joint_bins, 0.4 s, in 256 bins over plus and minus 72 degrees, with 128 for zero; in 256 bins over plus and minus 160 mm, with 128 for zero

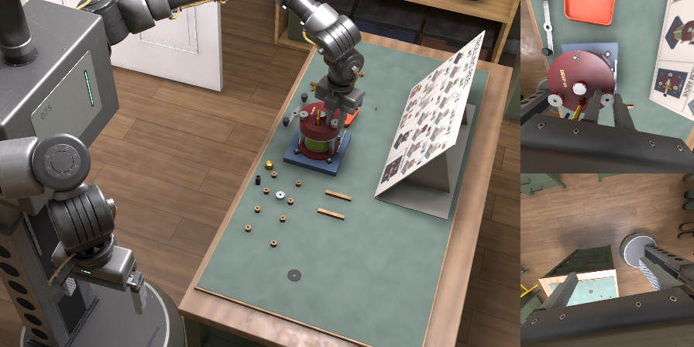R joints 158 38 -140 107 -78 46 -135, 441 -371 458, 0 0 -100, -99 -10 0, 110. L joints 107 39 -131 74 -64 21 -159, 595 440 159, 0 0 -100, 97 -23 0, 22. Torso joints 848. Base. Camera 868 -813 1418, -23 61 -76, 93 37 2

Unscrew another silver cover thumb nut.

128 128 128 128 128 128 128 255 122 130 141 124 118 123 188 30 128 128 128 128
